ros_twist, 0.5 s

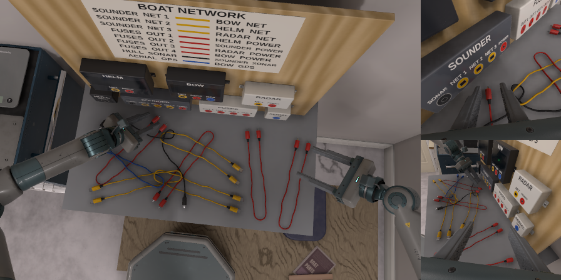R 574 -384 263, 36 72 -59, 89 -45 0, 78. L 699 134 68, 54 -46 -71, -66 -75 0, 41. Base. Camera 394 -110 1271, 21 2 -98, 11 -99 0

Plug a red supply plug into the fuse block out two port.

right_twist: {linear: {x: 0.000, y: 0.000, z: 0.000}, angular: {x: 0.00, y: 0.00, z: 0.00}}
right_gripper: {position: 0.078}
left_twist: {linear: {x: 0.025, y: 0.002, z: -0.081}, angular: {x: 0.00, y: 0.01, z: 0.00}}
left_gripper: {position: 0.032}
cmd_vel: {linear: {x: 0.000, y: 0.000}, angular: {z: 0.000}}
